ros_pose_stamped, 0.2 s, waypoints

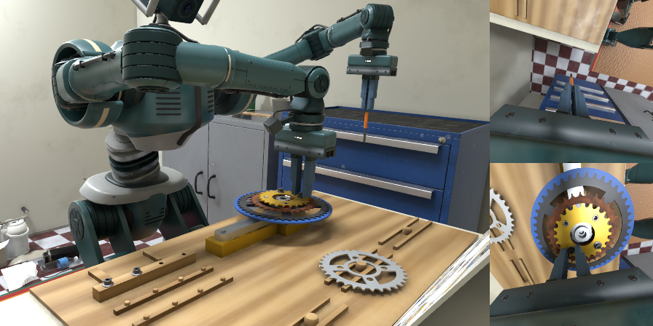R 441 20 84, 0 0 -100, -100 -4 0, 14. L 408 346 233, 0 0 -100, -100 -3 0, 4. Base. Camera 875 -647 321, -64 73 -23, 75 67 4
right_pose: {position: {x: 0.4409, y: 0.0204, z: 0.0840}, orientation: {x: -0.720, y: 0.694, z: -0.002, w: 0.001}}
right_gripper: {position: 0.0144}
left_pose: {position: {x: 0.4079, y: 0.3459, z: 0.2328}, orientation: {x: 0.716, y: -0.698, z: 0.000, w: 0.002}}
left_gripper: {position: 0.0041}
base: {forward: 0.0000, left: 0.0000, turn_left: 0.000}

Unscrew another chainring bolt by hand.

right_pose: {position: {x: 0.4410, y: 0.0204, z: 0.0842}, orientation: {x: -0.823, y: 0.569, z: -0.001, w: 0.001}}
right_gripper: {position: 0.0091}
left_pose: {position: {x: 0.4080, y: 0.3461, z: 0.2328}, orientation: {x: 0.716, y: -0.698, z: 0.000, w: 0.002}}
left_gripper: {position: 0.0003}
base: {forward: -0.0001, left: -0.0001, turn_left: 0.000}
